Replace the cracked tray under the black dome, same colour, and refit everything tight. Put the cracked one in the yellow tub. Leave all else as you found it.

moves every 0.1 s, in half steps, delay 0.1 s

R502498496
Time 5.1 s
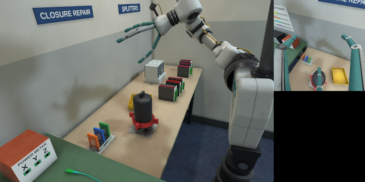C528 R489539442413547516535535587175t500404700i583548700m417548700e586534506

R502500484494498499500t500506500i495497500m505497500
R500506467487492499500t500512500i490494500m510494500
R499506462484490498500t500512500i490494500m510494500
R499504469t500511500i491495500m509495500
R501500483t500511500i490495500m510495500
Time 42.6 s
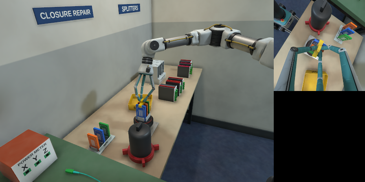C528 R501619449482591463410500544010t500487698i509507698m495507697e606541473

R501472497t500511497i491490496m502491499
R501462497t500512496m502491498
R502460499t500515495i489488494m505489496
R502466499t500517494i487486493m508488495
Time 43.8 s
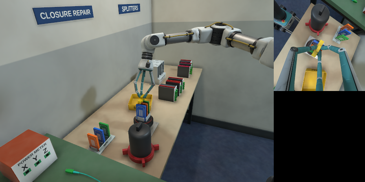C528 R501612449482591463410500544010t500485699i509506698m493505697e606538473

R509476503502498499500i495487496m501492499
R520460516502494499500
R542472539500492500500
R562502562500490500500e544506517
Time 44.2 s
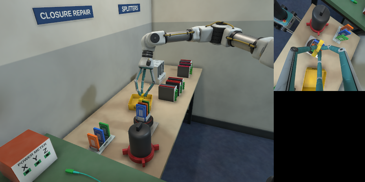C528 R502610450482591464410500543011t500485699i509506698m492505698e607538473

R580532579499488498500
R584550586499488498500i494488496m500491498
R585564583499488498500
R579576578502488499500
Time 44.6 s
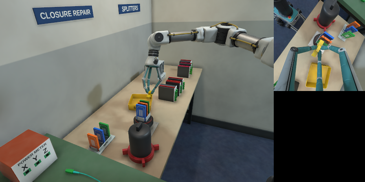C528 R512612461485591462408500538011t500485699i509506698m492505698e615539475

R570592567502486499500
R560606556502486499500e518540505
R544618543502486499500e498538501
R533626529502488499500
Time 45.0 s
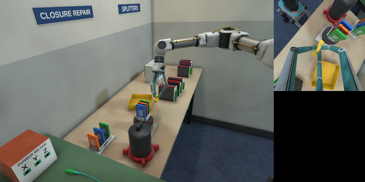C528 R525628473488591461405501531011t500485699i509506698m492505698e621545477

R517628515502488499500
R510626505502490499500
R504608500500492500500
R503588498
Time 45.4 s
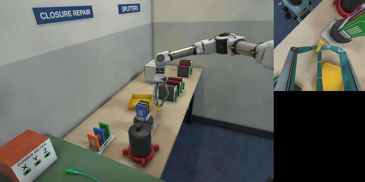C528 R528648476491591461403501525011t500485699i509506698m492505698e619552477

R502564496
R502548496t500512496i496492497m500494499
R501530497t500504499i499497499m500498500
R501516497t500499500i501500500m499500500
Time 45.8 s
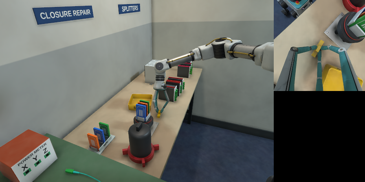C528 R528659476492591460403501523011t500485699i509506698m492505698e616558475

Rt500499500i501500500m499500500
Rt500498500i502500500m497501500
Rt500498500i502501500
Rt500495500i506503500m492504501
Ri507503501m489505502
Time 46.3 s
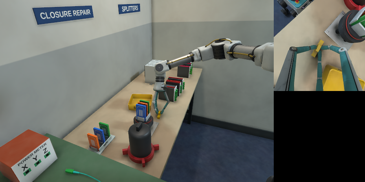C528 R528661476491591460403501523015t500482700i511507698m492506697e615559475

Rt500498500m487506503
R501492497i503501501m495502502e494494499
R501470497m499500501
R501442497504496502500t500503500i499499500m502499500
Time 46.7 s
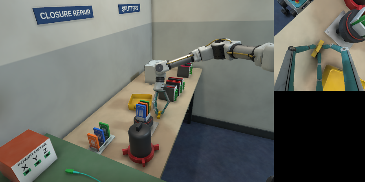C528 R528661476492591460403501523030t500478700i517510699m481511699e615559475

R501412494513482506500t500501500
R502394492525464510500t500506498i493496498m508496497
R501382490535450513500t500502500i499500500m502499500e536444508
R499378487541442516500t500503499i497498499m504498499
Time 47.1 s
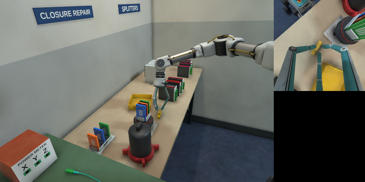C528 R528651476492593464401498516025t500481699i516509699m483510699e618554476

R495382482542440518500t500508498i490494497m510494497
R491388475542438518500t500501500i498499500m502499500
R484400465542438518500t500506499i492496498m508495498
R479410456542438518500t500495502i507504503m493504503
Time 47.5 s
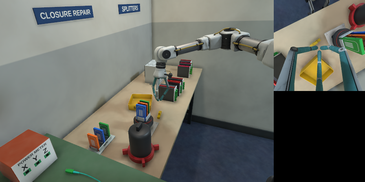C528 R528633476491598483402489484008t500488697i508504697m492505697e624546477

R470424443542438518500e504472500
R463434431542438518500
R453450416542438518500
R444462406542438518500i501501500
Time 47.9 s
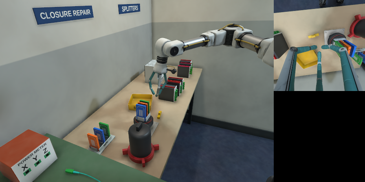C528 R524622471486599500412487454019t500484699i513508699m486508699e625541477

R439474399542440518500
R436482398541440519500e450494492
R443488408537446517500
R450492423531454515500
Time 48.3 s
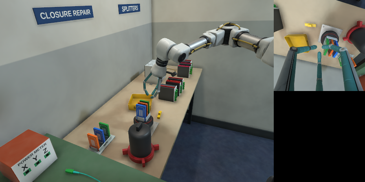C528 R513616456472594518436496423021t500483699i515509699m485509700e619540476

R460500445524468511500
R467508464514480507500
R477508479
R488506489
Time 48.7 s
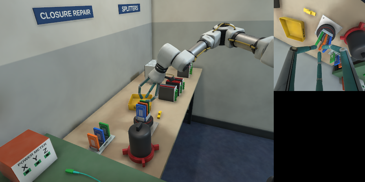C528 R506615448462590524453504412022t500483699i515509699m485509700e612540474

hold
R500500496500498500500
hold
hold
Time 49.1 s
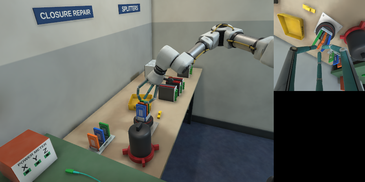C528 R503616446461589524455505411022t500483699i515509699m485509700e610540474

hold
R500516496504502500500
R498532494506502498500
R500544493
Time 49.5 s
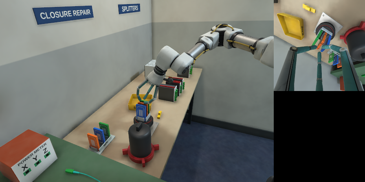C528 R503617446461589525456505411022t500483699i515509699m485509700e610540474

R500542496
R502536496
R501526497t500502500i499499500m502498500
R501514497t500504500i497498500m504497500
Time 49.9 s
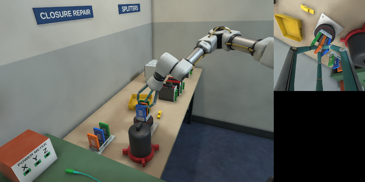C528 R503624446462588527455507411021t500484699i514508699m485509700e608544473

R501504497t500501500i499500500m502499499
Rt500506498i492495497m509495496
Rt500512495i484491493m516491493
Rt500516494i479488491m520488491
